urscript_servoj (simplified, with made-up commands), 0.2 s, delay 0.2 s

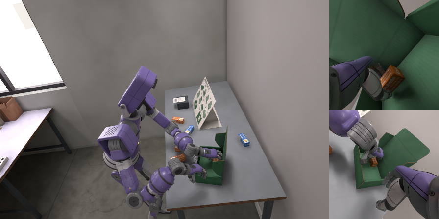R joints 36 31 -15 124 43 -83 -14, 452 -147 130, 13 -5 -99, 70 72 5, 48, tips 15 15 124, 21 78 125, 4 78 125, -12 80 122. L joints 48 14 -54 93 -26 -83 48, 542 91 34, 25 41 -88, -96 -1 -27, 42, tips 15 -18 124, 21 -74 126, 4 -75 125, -13 -75 122. Torso joints 467. Base. Camera 644 -919 1226, -30 76 -58, 95 24 -17
right: servoj([0.6198, 0.5451, -0.2552, 2.1634, 0.7436, -1.4452, -0.2388])
right: rq_move(126)
right: set_thumb([0.015, 0.015, 0.124])
right: set_index([0.021, 0.078, 0.125])
right: set_middle([0.004, 0.078, 0.125])
right: set_ring([-0.012, 0.080, 0.122])
left: servoj([0.8437, 0.2510, -0.9341, 1.6302, -0.4489, -1.4458, 0.8387])
left: rq_move(143)
left: set_thumb([0.015, -0.018, 0.124])
left: set_index([0.021, -0.074, 0.126])
left: set_middle([0.004, -0.075, 0.125])
left: set_ring([-0.013, -0.075, 0.122])
set_torso([0.467])
set_base([0.000, 0.000, 0.0000])

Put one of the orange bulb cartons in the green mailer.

left: servoj([0.8653, 0.2461, -0.9124, 1.7125, -0.4268, -1.5247, 0.7736])
left: rq_move(140)
left: set_thumb([0.015, -0.017, 0.124])
left: set_index([0.021, -0.075, 0.126])
left: set_middle([0.004, -0.077, 0.125])
left: set_ring([-0.013, -0.076, 0.122])
set_base([0.000, 0.000, 0.0001])
